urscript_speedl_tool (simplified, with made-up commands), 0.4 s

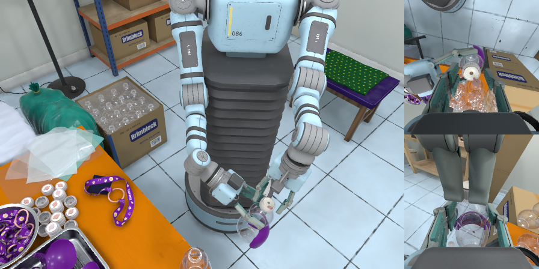R 171 770 413, 78 40 -47, -44 -17 -88, 61. L 185 706 418, -21 97 -7, 78 12 -62, 54. Camera 943, 0 73 68, 100 -1 0

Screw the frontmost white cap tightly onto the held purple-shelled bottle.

right: speedl(in_tool([0.000, 0.000, 0.000, 0.00, 0.00, 0.00]), a=5)
right: rq_move(147)
left: speedl(in_tool([0.001, 0.000, 0.019, -0.01, -0.01, -0.01]), a=5)
left: rq_move(140)
